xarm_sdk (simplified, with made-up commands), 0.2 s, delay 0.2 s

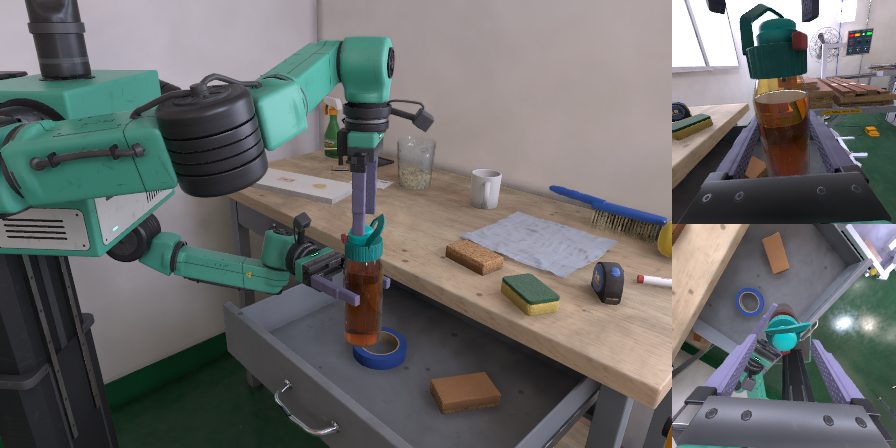R 460 50 363, -1 -1 -100, -16 -99 1, 80. L 467 44 235, 77 -64 0, -64 -77 0, 65. Camera 479 -656 648, -8 92 -39, 100 9 -1
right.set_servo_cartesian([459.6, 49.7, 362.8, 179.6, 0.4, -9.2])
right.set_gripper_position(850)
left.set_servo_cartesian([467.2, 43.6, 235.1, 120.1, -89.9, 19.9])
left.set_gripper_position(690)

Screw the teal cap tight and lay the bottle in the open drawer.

right.set_servo_cartesian([458.9, 49.7, 320.0, 179.7, 0.3, -8.8])
left.set_servo_cartesian([466.9, 43.5, 236.2, 63.5, -89.9, 76.5])
left.set_gripper_position(581)
